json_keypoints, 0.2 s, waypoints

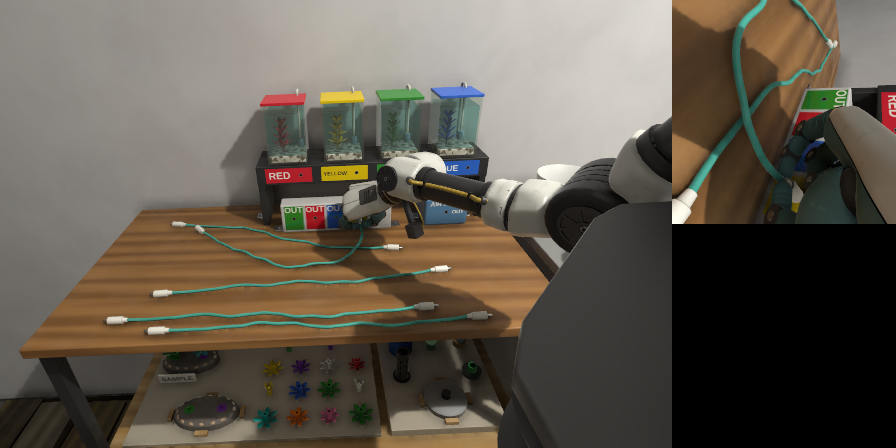R 613 -342 26, 43 -46 -78, 73 69 0, 0, tips 19 37 105, 21 54 107, 7 45 63, -10 42 56, -22 42 51. Base. Camera 105 280 466, 60 -64 -48, -75 -66 -4
{"arm": {"points": [561.2, -287.8, 119.0, 605.6, -349.3, 25.5, 620.1, -335.5, 25.5], "thumb": [19.0, 36.8, 104.9], "index": [21.1, 53.7, 107.3], "middle": [6.7, 44.6, 63.1], "ring": [-10.1, 42.1, 56.2], "little": [-21.8, 41.6, 51.3]}, "base": [0.0, 0.0, 0.000]}

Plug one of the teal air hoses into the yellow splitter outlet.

{"arm": {"points": [568.3, -296.8, 126.4, 613.7, -359.7, 34.3, 628.7, -345.6, 34.3], "thumb": [18.6, 46.6, 100.7], "index": [20.8, 43.3, 101.8], "middle": [6.8, 44.7, 63.1], "ring": [-10.6, 41.7, 56.6], "little": [-21.2, 40.8, 52.0]}, "base": [0.2, -0.2, 0.000]}
